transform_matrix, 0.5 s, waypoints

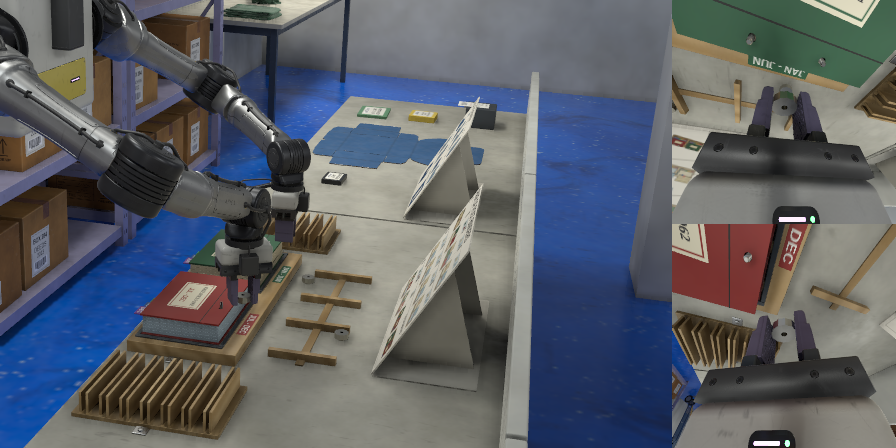R 456 -42 122, 0 0 -100, 86 51 0, 26. L 445 319 118, 0 1 -100, -11 99 0, 27. Base. Camera 918 -1672 862, -17 93 -33, 98 20 6
right matrix: -0.507 0.862 0.004 0.456 0.862 0.507 -0.001 -0.042 -0.003 0.003 -1.000 0.122; gripper: 0.026
left matrix: -0.994 -0.106 0.002 0.445 -0.106 0.994 0.005 0.319 -0.003 0.005 -1.000 0.118; gripper: 0.027
base: 0.000 0.000 0.000

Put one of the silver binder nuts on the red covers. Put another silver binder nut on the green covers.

right matrix: -0.731 0.683 0.002 0.404 0.683 0.731 -0.004 -0.001 -0.004 -0.001 -1.000 0.132; gripper: 0.000
left matrix: -0.934 -0.356 0.000 0.402 -0.356 0.934 0.006 0.272 -0.002 0.006 -1.000 0.132; gripper: 0.000
